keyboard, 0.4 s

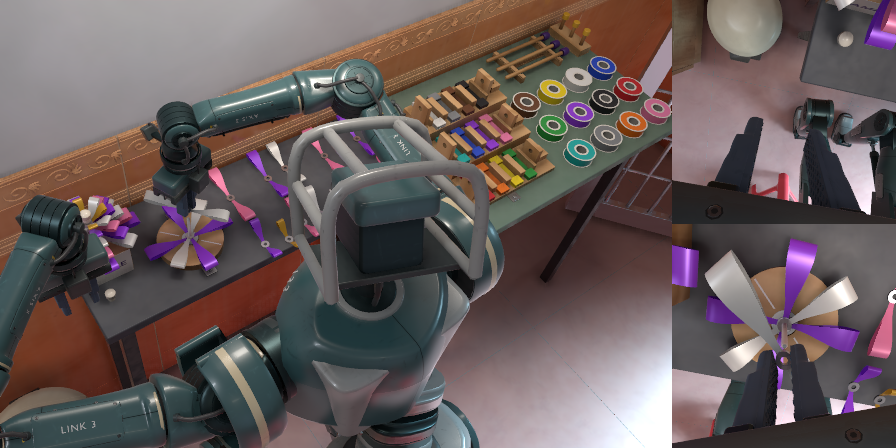R -167 1045 818, 0 100 0, 48 0 88, 13. L -299 994 575, 0 100 1, 82 0 57, 35. Base. Camera 1943, 9 79 60, 99 -11 0

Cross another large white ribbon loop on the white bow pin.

R> f23 x1
